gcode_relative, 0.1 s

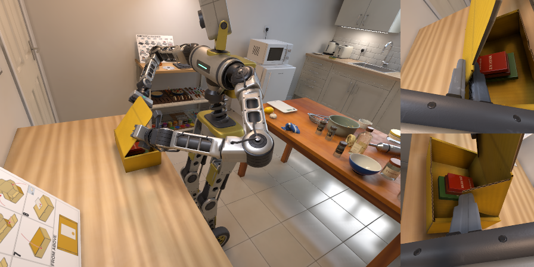R 380 -102 981, 38 82 -42, 79 -5 61, 0. L 436 86 996, 28 -87 -41, -78 4 -62, 7. Base. Camera 578 805 1466, -44 -73 -53, -88 47 10

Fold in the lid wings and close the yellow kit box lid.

T1 G91 G1 X-2.3 Y0.2 Z-5.5 A-0.2 B-3.3 C0.0 S0.0
T2 G91 G1 X-3.5 Y0.1 Z-3.5 A-0.3 B-3.4 C0.0 S0.0
